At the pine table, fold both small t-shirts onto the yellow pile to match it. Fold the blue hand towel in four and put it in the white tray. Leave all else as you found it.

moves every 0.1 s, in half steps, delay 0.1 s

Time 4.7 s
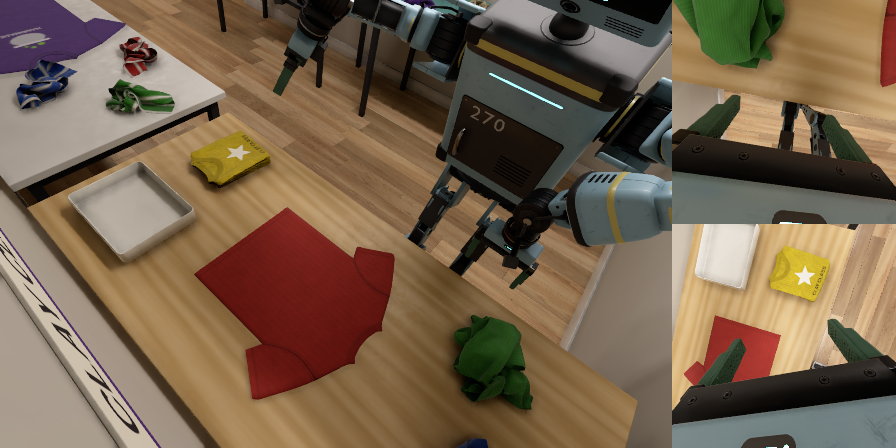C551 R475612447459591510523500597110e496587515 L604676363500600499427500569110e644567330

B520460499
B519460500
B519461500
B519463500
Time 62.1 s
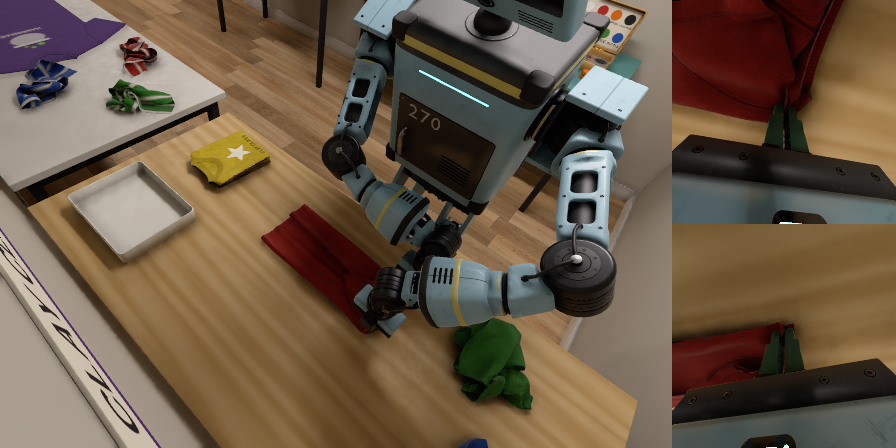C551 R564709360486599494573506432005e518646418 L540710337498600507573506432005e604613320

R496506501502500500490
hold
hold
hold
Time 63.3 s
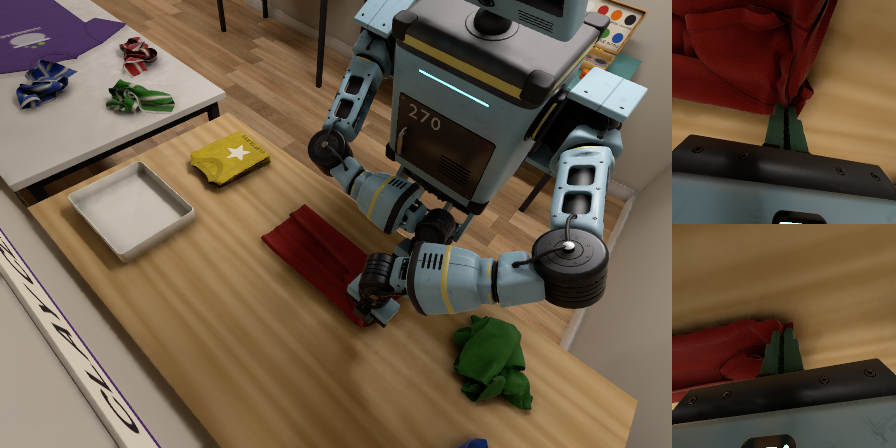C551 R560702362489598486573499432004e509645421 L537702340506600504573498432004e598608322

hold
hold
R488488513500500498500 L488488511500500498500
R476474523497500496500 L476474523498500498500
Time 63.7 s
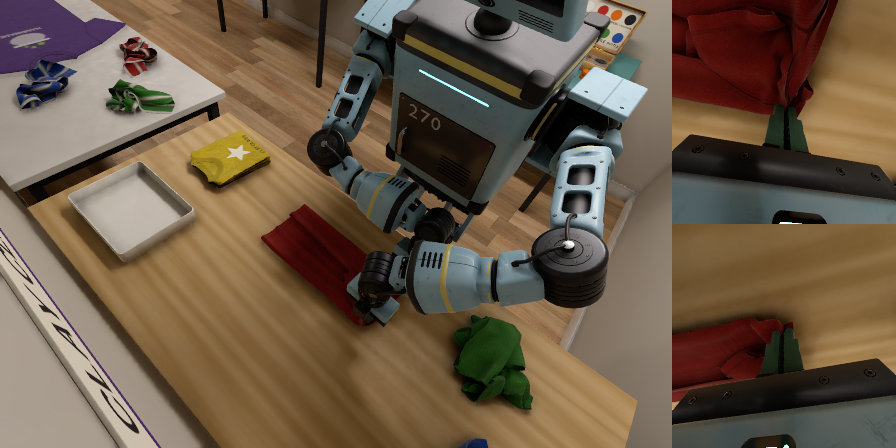C551 R560701363489598486573498432004e508645421 L536701340506600504573498432004e597608322

R469466529497500496500 L469466529497500496500
R471468528497500496500 L471468528497500496500
R471468526497500496500 L473468526497500496500
R471468526 L473468526497500496500e467478517
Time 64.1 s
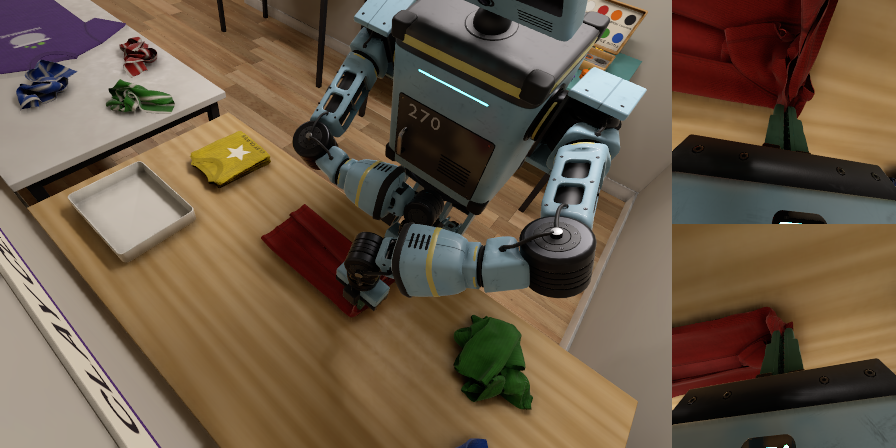C551 R553694369492598483573494432004e498643427 L530694346509600502573495432004e591605325

R471466526499500496500 L471468526497500496500
R473466526497500496500 L473468526497500496500
R471468526497500496500 L473466526498500498500
R473468526497500496500 L473468526497500496500
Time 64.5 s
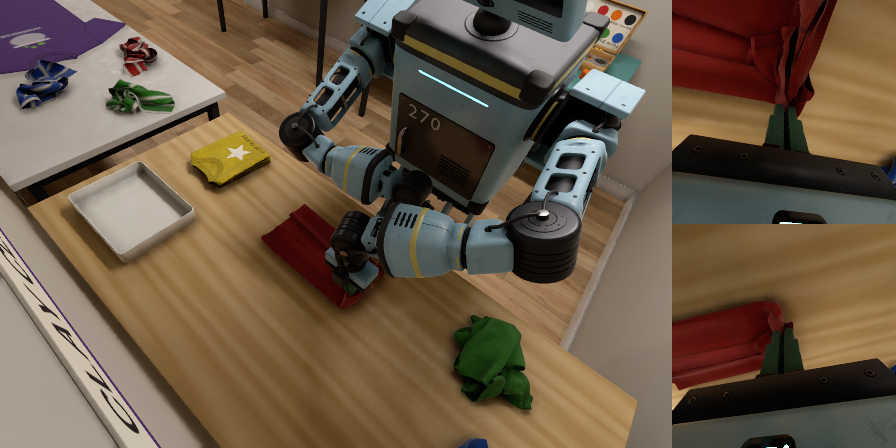C551 R547686375494598481573492432004e490641432 L524687352511599500573492432004e584600329

R473468526 L473470526497500496500
R471468526498500498500 L471468526497500496500
R471466526497500496500 L473468526
R471466526 L473468526498500498500e471480526
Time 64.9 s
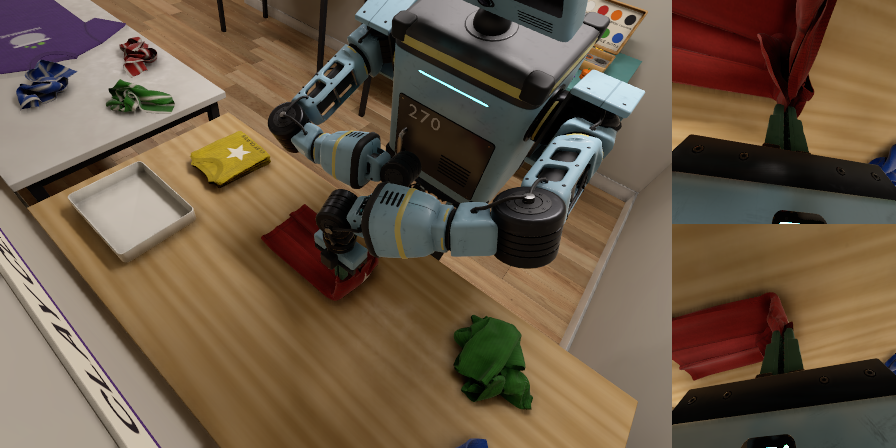C551 R541679380496598479573489432004e483639437 L518680358513599498573489432004e578598334

R473466526497500496500 L473468526497500496500
R473468526497500496500 L471468526495500497500
R473478526497500496500 L475480526497500496500
R473486526497500495500 L474486524497502496500
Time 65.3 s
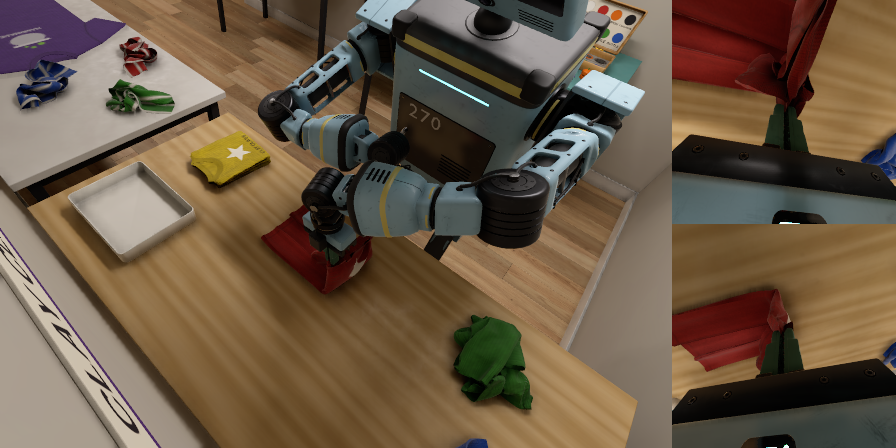C551 R535672386498597477572486433004e477636444 L512674363515599495573486433004e572595340

R474490524497500495500 L476490521495502495500
R474490524497500495500 L476490521495500495500
R473490526495500495500 L476490521495500495500
R476490523 L480492520
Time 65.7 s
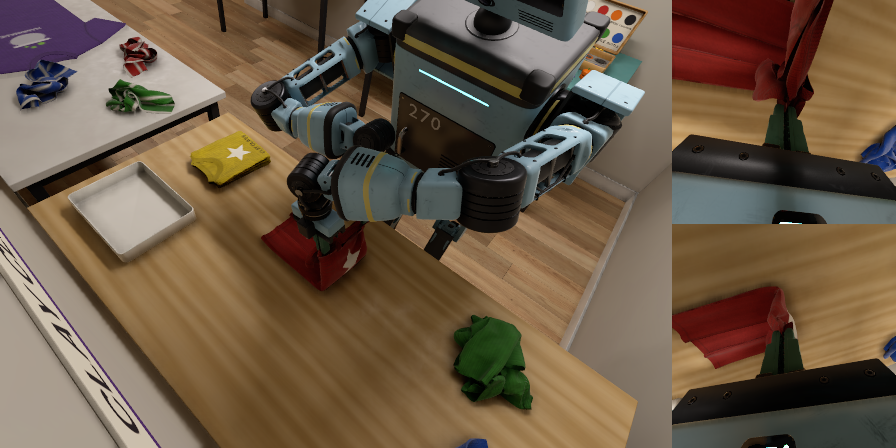C551 R529670391502597474572481433004e471635454 L507672368519598492572481433004e566595347

R484494513497500496500 L487494515498500498500
R495498503
hold
R502500500
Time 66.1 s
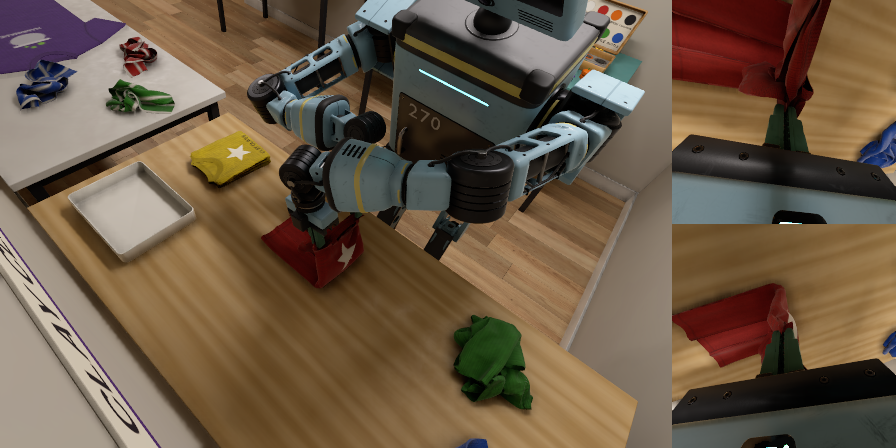C551 R527669393503596473572479433004e469635458 L505671370520598491571479433004e564595350

hold
hold
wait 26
R504500497 L503500495 B500499499
R507500493e502494487 L509500492500498500500 B500498497
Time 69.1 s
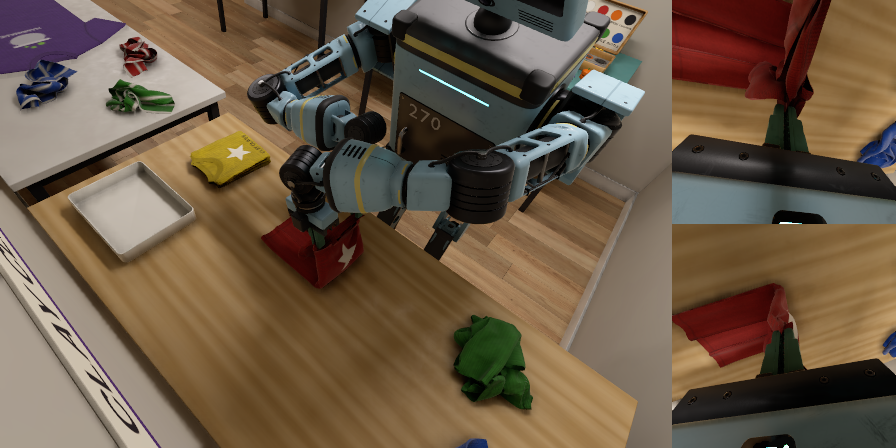C551 R527669393503596473572479433004e470635457 L505671370520598491571479433004e564595349

R510500490500498500500 L512500487e508490488 B500496494
R514500487500496500500 L515500485500496500500 B500495492
R517500484500496500500 L520498480500496500500 B501494490
R520500480500496500500 L525500474500494498500 B501492488
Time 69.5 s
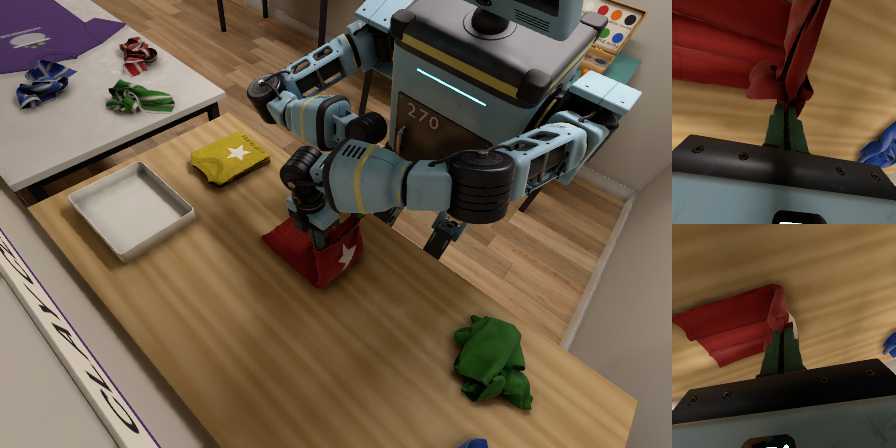C551 R528669393503596473572479433004e470635457 L505671370519598491572480433004e563594347

R525500474500494500500 L529500470500494498500 B500491485
R527500474500492500500 L532500469500494500500 B500490484
R531498473500492500500 L538500468500492500500 B500490482
R534500469500492500500 L541500461500492500500e536486464 B501489481
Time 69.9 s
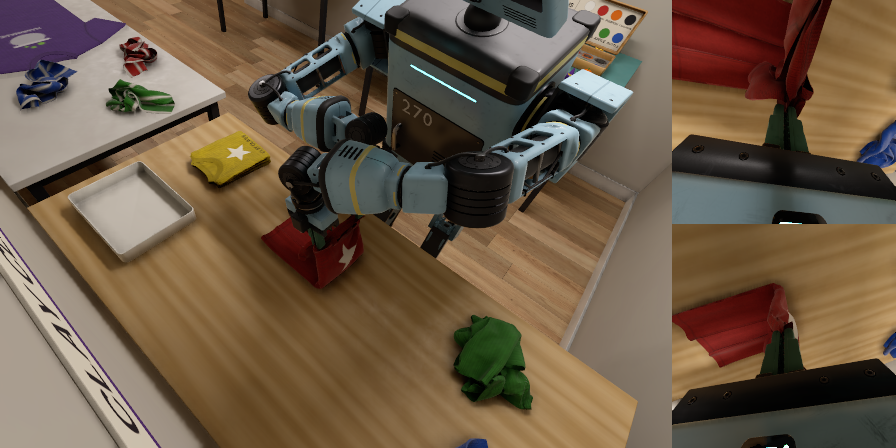C551 R528669393503596474572480434004e471635458 L505671369520598491572479433004e561593344

R536500466500492498500 L543500459500492500500e538484464 B501488479
R536498464498492498500 L542498457500492500500e541488461 B501487479
R538500464498492500500 L547502458500490498500e543494459 B500486478
R541500463498490500500 L548500456500490500500e547490458 B500485477
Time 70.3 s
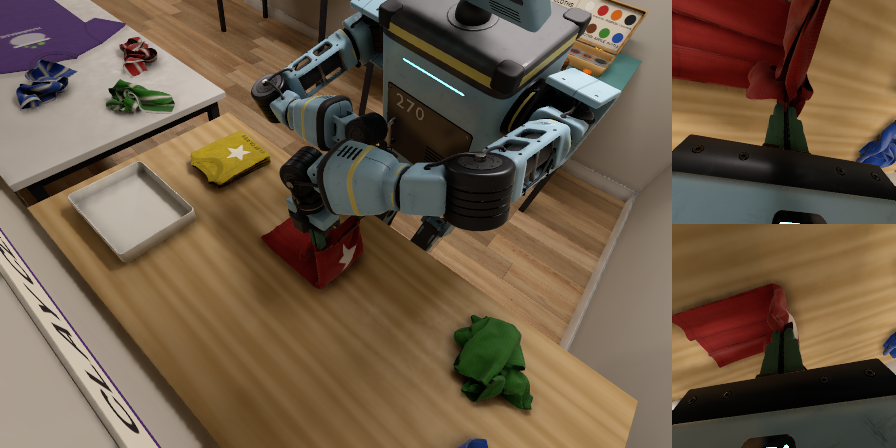C551 R527669393503596474572479433004e472635459 L505671369520598491572479433004e559590341

R543500463500490500500 L550500455500490500500e549490459 B501485476
R543498461500490500500 L550498453500490500500e549490461 B501486476
R541500459500490498500 L549500451500490498500 B501486476
R541502461500490498500 L552502453500490498500 B500486476
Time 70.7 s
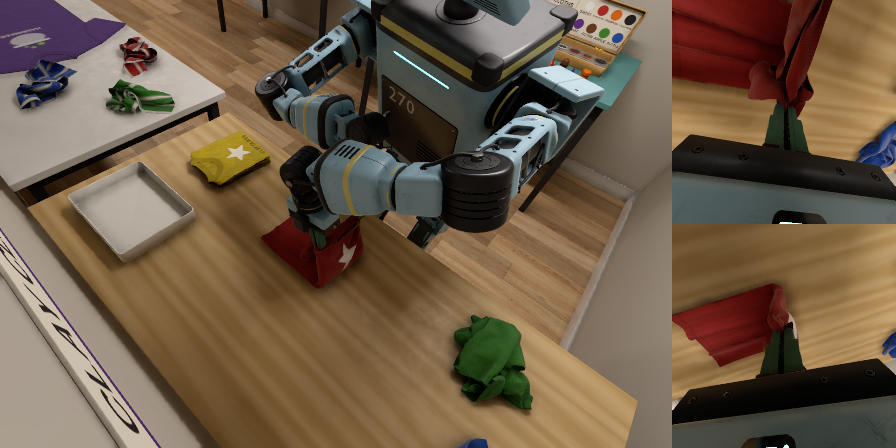C551 R528669393503596474572480434004e475634462 L506671369520598491572479434004e557588339

R541500463500490500500 L548498456500490500500 B500486476
R542498465498492500500 L547498458500492500500 B501486477
R539498463498492500500 L546500456500492500500e549492470 B501486478
R536500464500492500500 L543502459500492500500e545490472 B501487479
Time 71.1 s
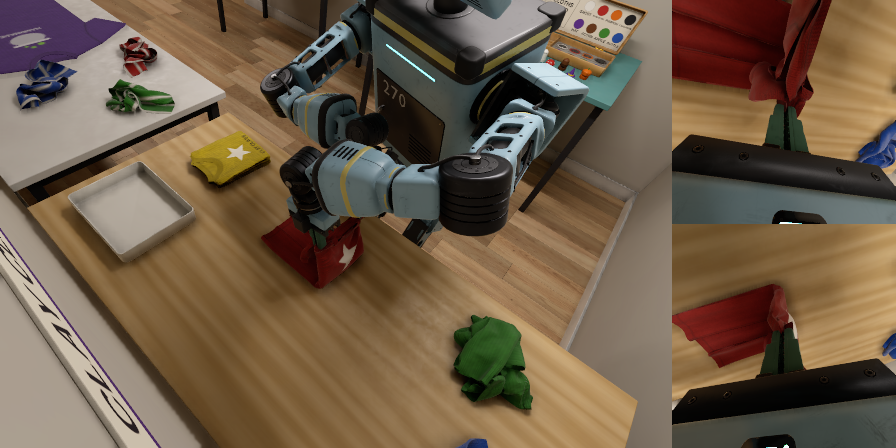C551 R528669393503596473572479433004e478633465 L506671369520598491572479434004e556587337

R532500469500492500500 L539500463500492500500 B500488480
R533500471500492500500 L540500465500492498500 B500489482
R529498472498492500500 L534496467500494500500 B500490483
R526500476500494498500 L530500469500494500500 B501491485
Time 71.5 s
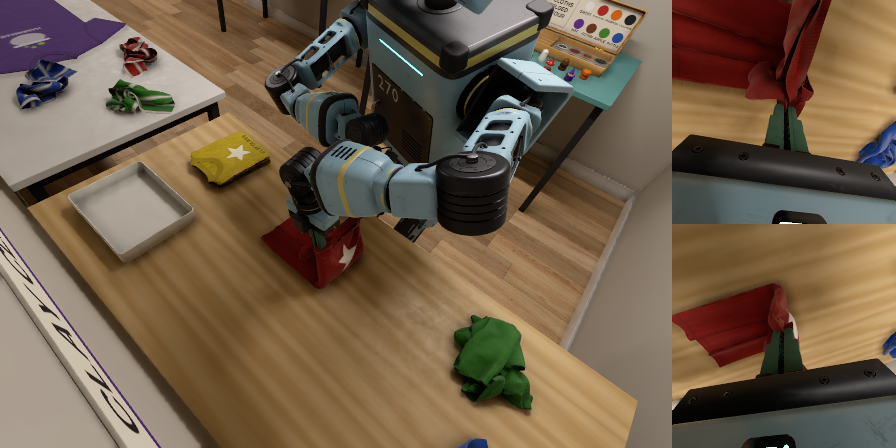C551 R528669393503596474572480434004e481632467 L506671369520598491572479434004e555586337

R522500479500496498500 L525502474500494500500 B501492487
R519500482500496500500 L522500479 B500493489
R515500485500496500500 L519500484500498498500 B500495491
R512500489 L514500487500496500500 B500496493
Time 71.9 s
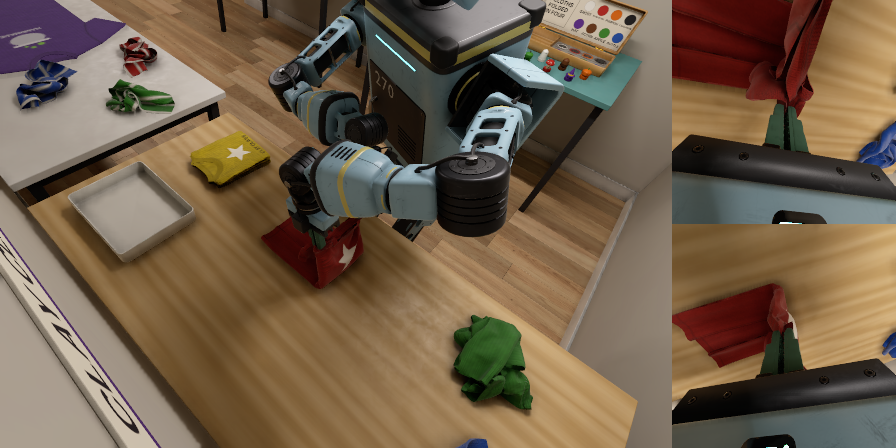C551 R527669393503596474572480433004e482632469 L506671369520598491572479433004e555587337

R509500492 L508500490 B500497496
hold
hold
hold
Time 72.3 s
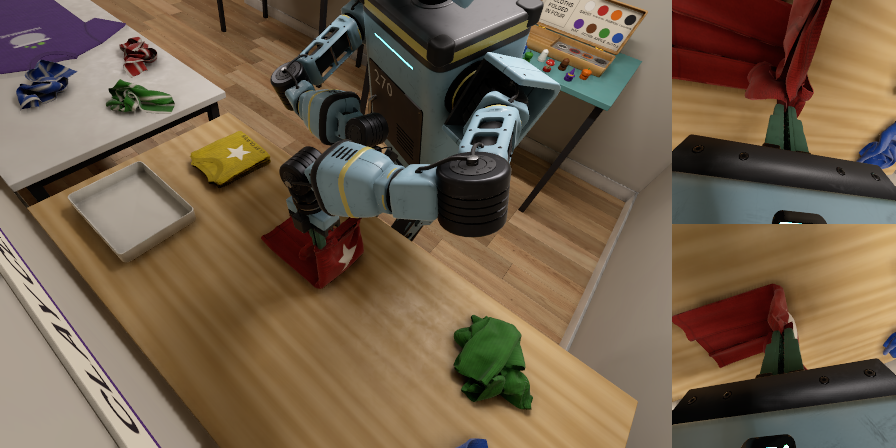C551 R528669393503596474571479433004e483631469 L506671369520598491572480434004e555587337

hold
L500500500
hold
hold
hold
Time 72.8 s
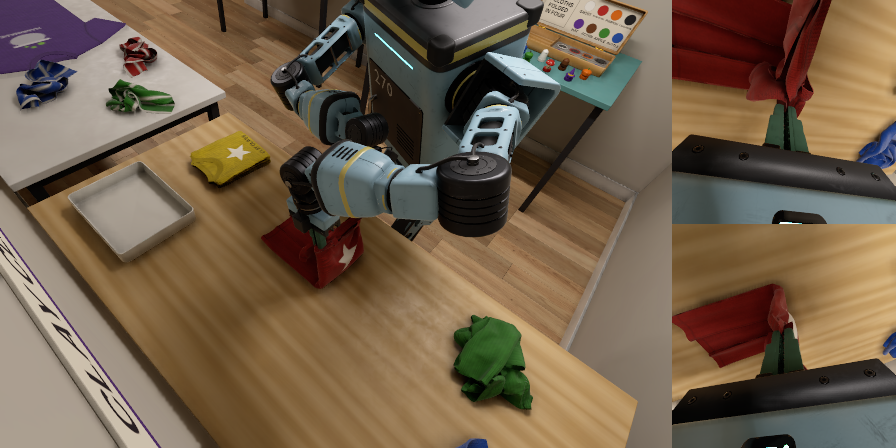C551 R528669393503596474571480433004e483631469 L506671369520598491572480434004e555587337

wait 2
R490512510498500498500 L490512510498500498500
R478526521495500495500 L478524521495500495500
R471532528494500493500 L473532526494500493500
R471530526494500493500 L472530524494500493500
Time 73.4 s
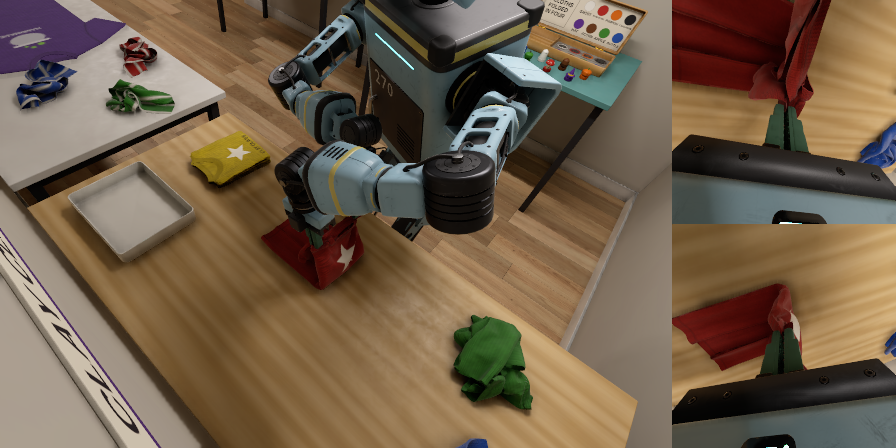C551 R524674397506596471571476434004e479635476 L502675373523597489571476434004e548589340

R473532526495500495500 L474530524495500495500
R473532526495500495500 L474528524495502495500
R473532526494500493500 L474530524495502495500
R472530524494500493500 L474530524495500495500
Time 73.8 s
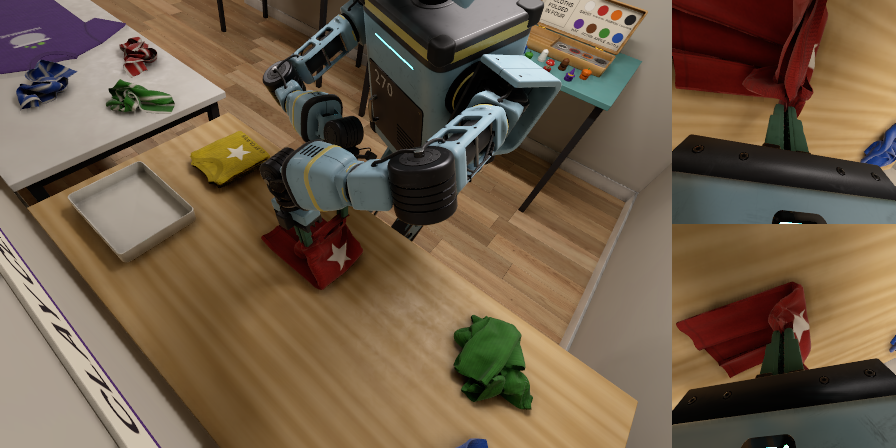C551 R518680402510594467570470435004e475640486 L496681378527595485570470435004e538594347

R473530526495500495500 L474530524495500495500
R473530526495500495500 L474528524495500495500e457518539
R473532526494500493500 L474528524495500495500e458518543
R473530526494500493500 L474528524495502495500
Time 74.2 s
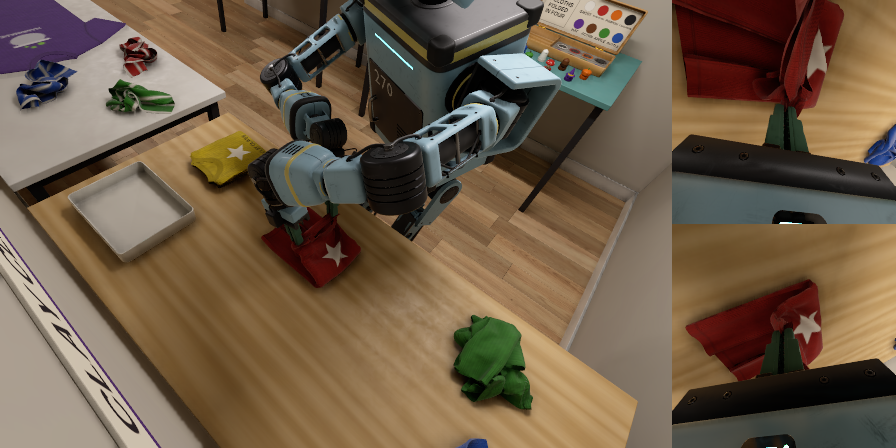C551 R512687408514592464568465436004e472644497 L491688383531593481569465436004e529598355

R476528521495500495500 L478526521495502495500
R479526519495500495500 L481526518495500495500
R479524519495500495500 L481524516495500495500
R479524519494500493500 L483524518495500495500
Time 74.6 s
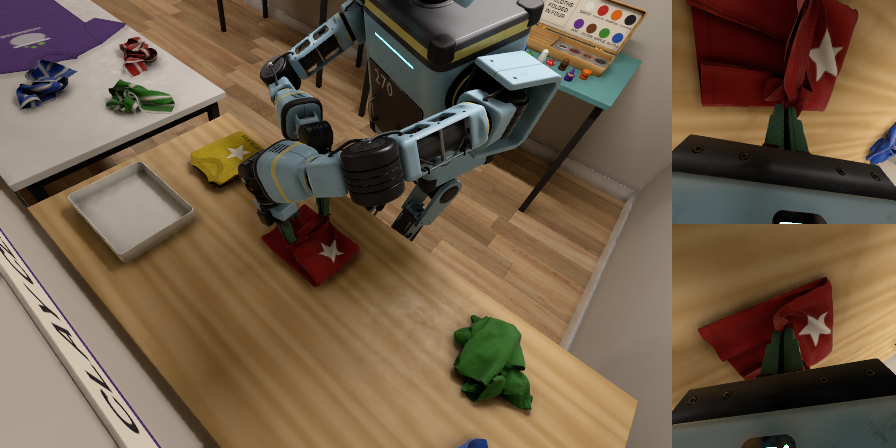C551 R507693412517590460567460438004e471647506 L486693387535591478567459437004e523604363

R481524518494500493500 L483522518495500495500
R479524519495502495500 L481524516495500495500
R481524518495502495500 L481524516493500495500
R481524518495500495500 L483524518495500495500
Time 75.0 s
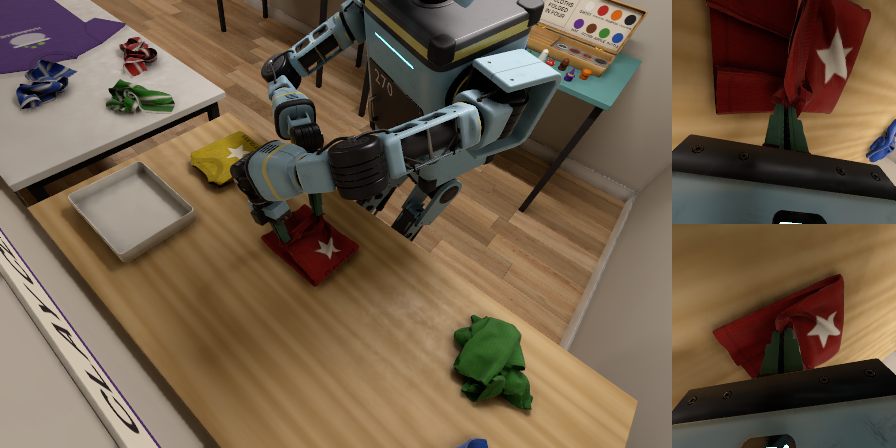C551 R503698416521588457565455439004e471649514 L483698391538589474565454439004e518609371

R480524520495500495500 L483522518495500495500
R481522518495500495500 L483520516495500495500
R488514511 L488514511
R495504503498500498500
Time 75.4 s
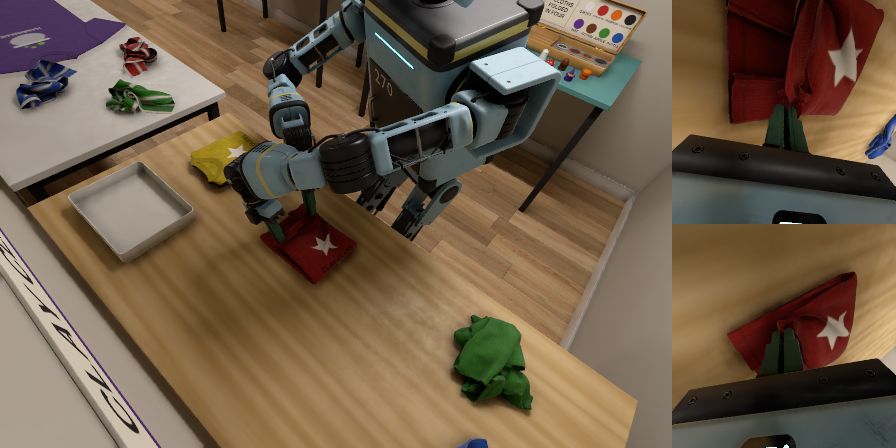C551 R499702420524586454563450440004e471651520 L479702394541586471563450441004e515615379

R500500500
hold
hold
L500500500
hold
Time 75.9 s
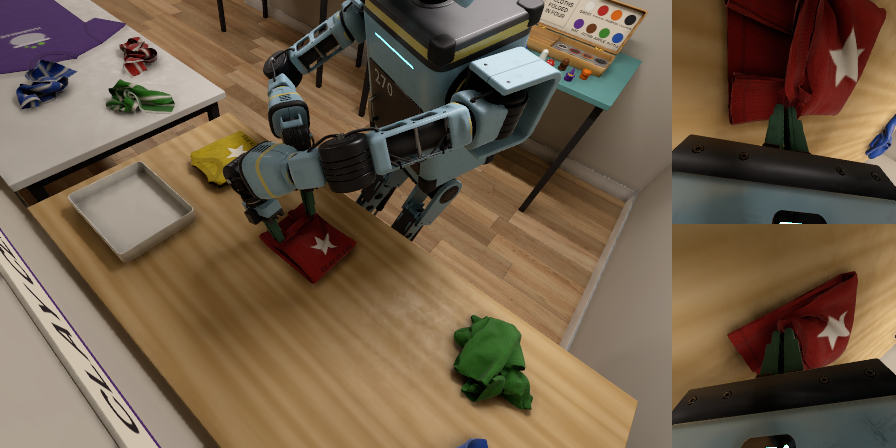C551 R499702420524585454563450441004e471651521 L479702394541586471563450441004e515615379

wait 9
R498502502 L496502503
R495506507 L493506506
R494508509 L489506508
R494506509502500500523 L489504506500500500522
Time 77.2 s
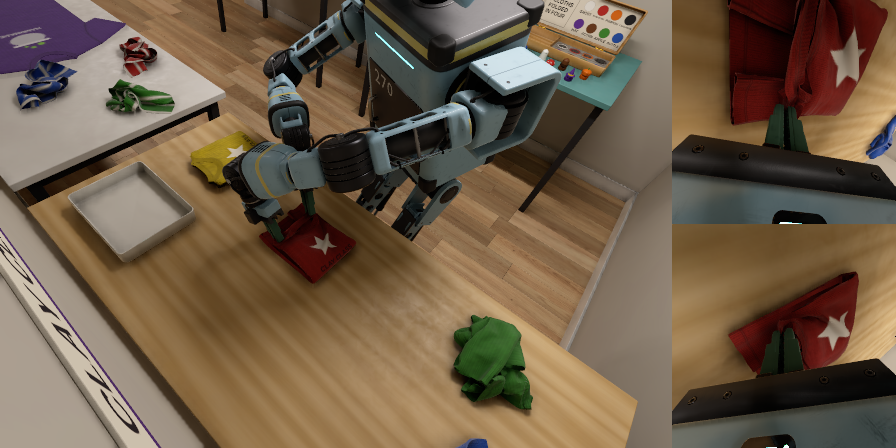C551 R498703420524585454563450441004e471651522 L478703394541586471563450441004e515616381

R495500507505500505500 L493502504505500505500
R496498503510500510518 L496498503511500512521
R500498500511500512500 L498496500511500514500e509478465
R498500500511500512503 L498500500510500510503
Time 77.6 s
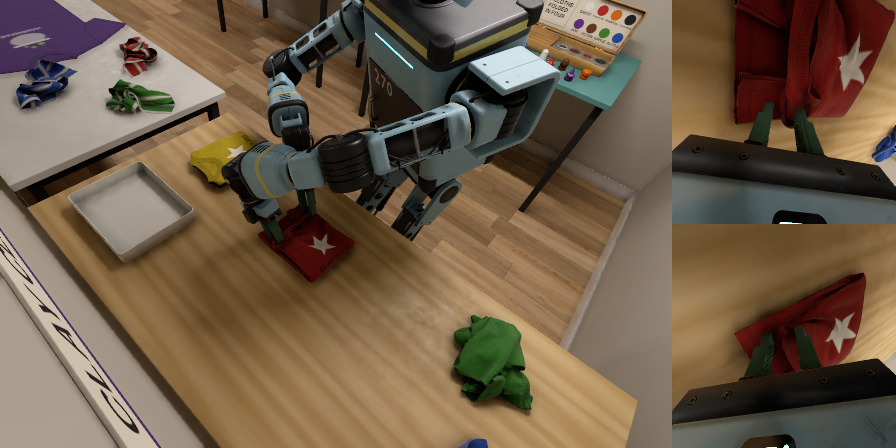C551 R497703422519589459566457438029e470650519 L477703395535590476566458438029e516614377

R498500502510500510500 L500502502510500508500
R496500503510500510500 L496500503510500510500
R493502507508500511500 L491500506508500511500
R488502511508500509500 L486502513508500509500
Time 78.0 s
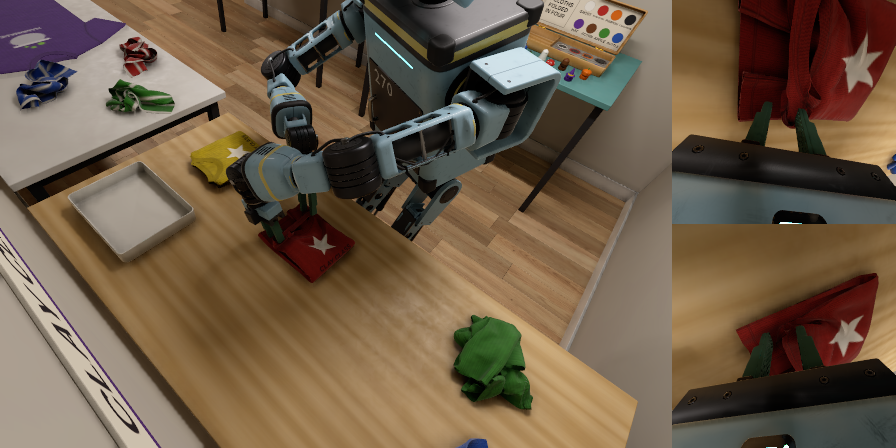C551 R497703422512593464568466435032e470648516 L476703396530594482568466436032e518612373

R483502516508500509500 L485502515508500509500
R483502516508500509500e489486496 L483502516508500509500
R485502515508500509500 L483502516508500509500
R484502513508500509500 L483502516508500509500
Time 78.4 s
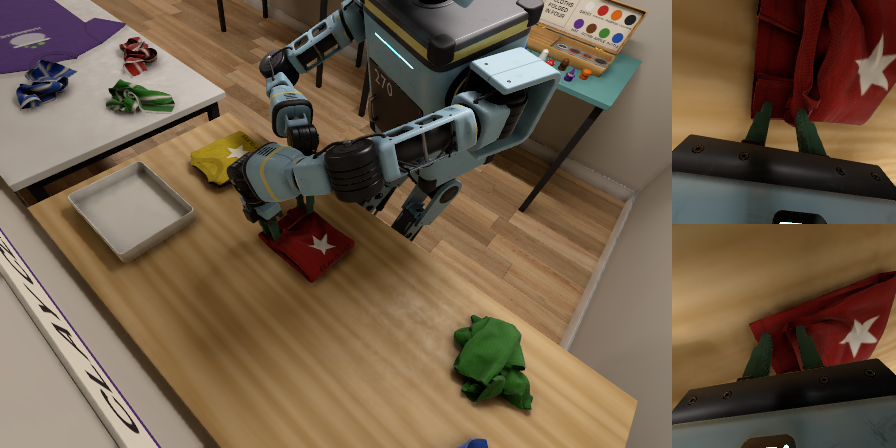C551 R494704425506595470570474434032e468646515 L473704399524596487570474434032e518613372

R485502515510500508500 L485500515508500509500
R485502515508500509500 L483500516508500509500
R483500516507500507500 L481500518508500509500
R479498519507500507500 L480500520508500509500e495498507
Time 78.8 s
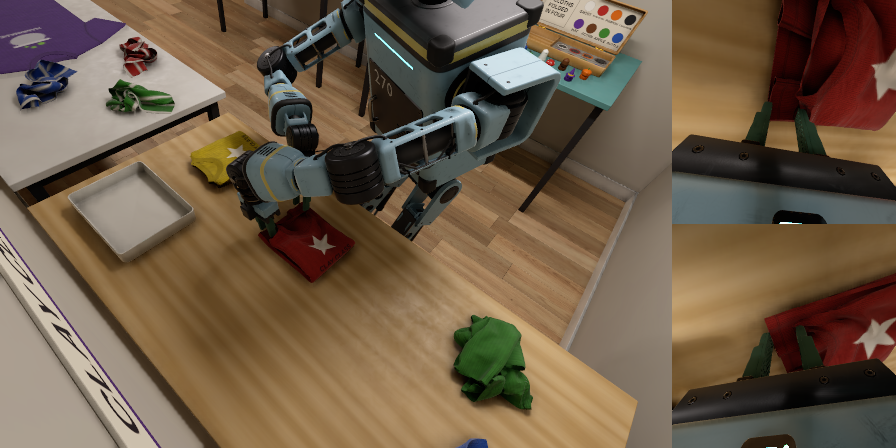C551 R490704429500597476572483432032e467644515 L469704402518598493572482433032e519614372

R477498519507500507500 L478498521507500507500
R480498520506498507500 L476496521506500507500
R478498521506500507500 L478498521506500507500
R479494519506500507500 L480496520506500507500
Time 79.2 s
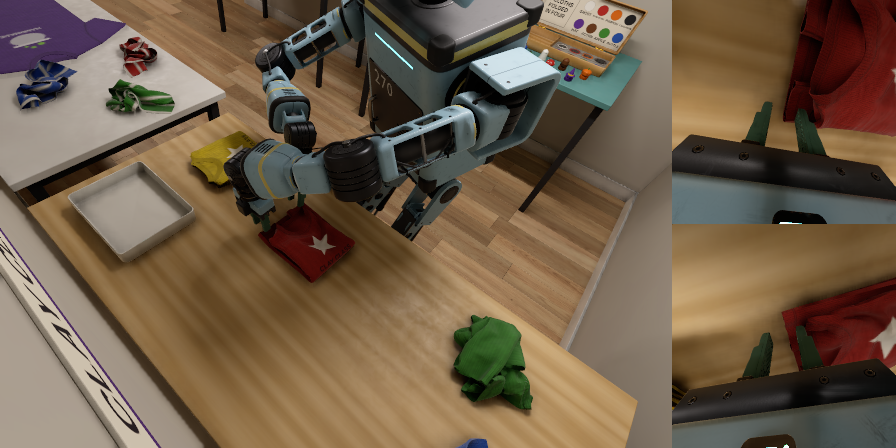C551 R486704433496598480573490432032e465642517 L465704407512599498572490432032e517614374

R486478511507500507500 L485480515507500507500
R495462505507500507500 L491460508507500507500
R498452500506500507500 L494450501506500507500
R500456502506500507500 L498454500506500507500
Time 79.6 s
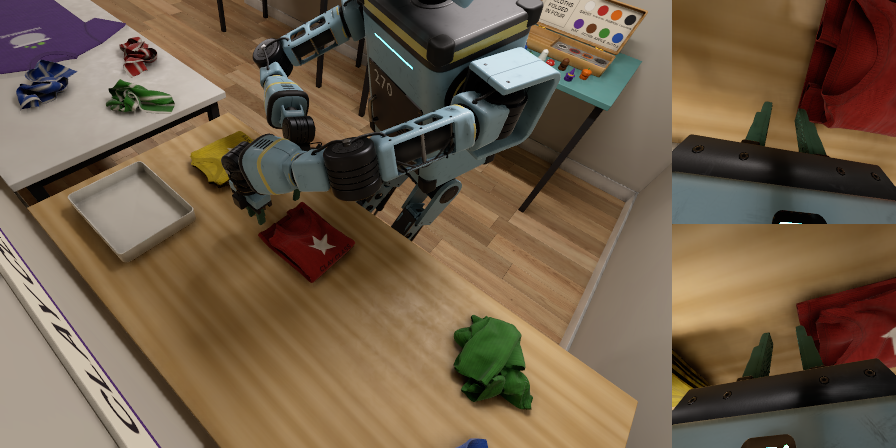C551 R483698435490598485573497432032e463639516 L462698410507600503573497431032e518610371

R500472502505500503500 L498472502
hold
hold
hold
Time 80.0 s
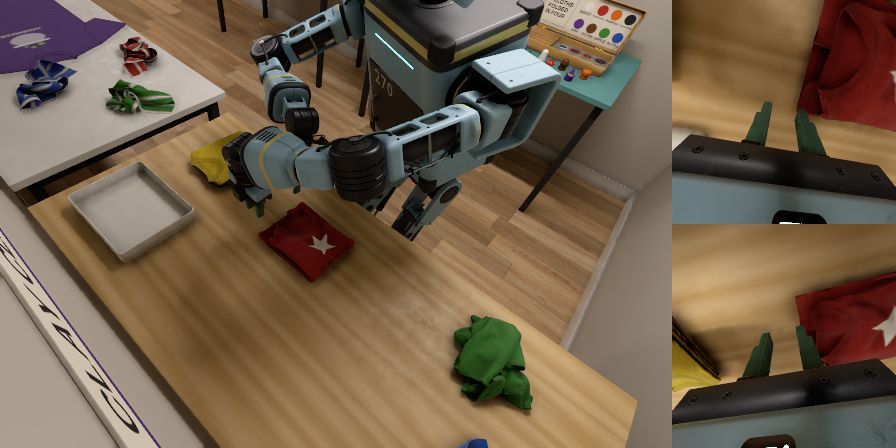C551 R483693435488599487573500431032e463637514 L461693410505600505573500431032e519609369

R505498495502486502500 L503500495500486498500e500492498
R509500492503474504500 L507500493500472498503
R511500492503468504500 L508500490499468496500
R511500494505468503503 L508500488499468496500
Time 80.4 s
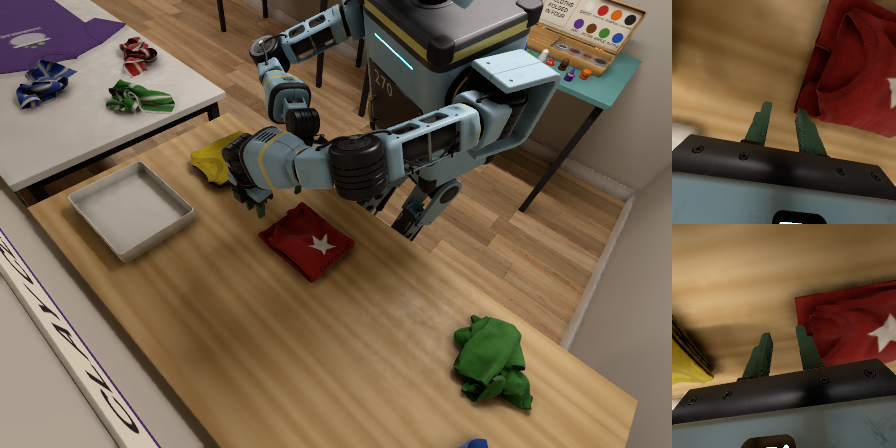C551 R484693434488599487581502441032e462636512 L462693409505600505581499441035e520608368

R513500493505468503500 L508500488497468496500
R511500492503468504500 L508500490498468498500
R511500492502468502500 L506498491498468498500
R513500493504468501500e497484484 L508500488499468496500e505492493
